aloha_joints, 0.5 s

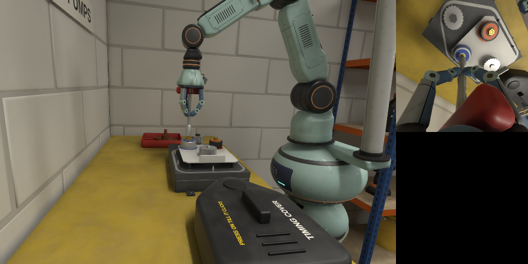R joints 5 12 108 1 54 -113, 435 -36 1064, 0 0 -100, -30 95 0, 6, tips 0 -11 145, 10 5 145, -10 5 146. Torso joints 296. Base. Camera 547 748 1161, -18 -96 -21, -98 17 5
[0.086, 0.203, 1.881, 0.016, 0.944, -1.972, 0.04, 0.000, -0.011, 0.145, 0.010, 0.005, 0.145, -0.010, 0.005, 0.146, 0.296, 0.000, 0.000, 0.000]

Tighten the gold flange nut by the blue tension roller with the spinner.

[0.084, 0.206, 1.898, 0.006, 0.920, -1.965, 0.04, -0.002, 0.006, 0.135, -0.011, -0.004, 0.132, 0.012, -0.008, 0.130, 0.296, 0.000, 0.000, 0.000]
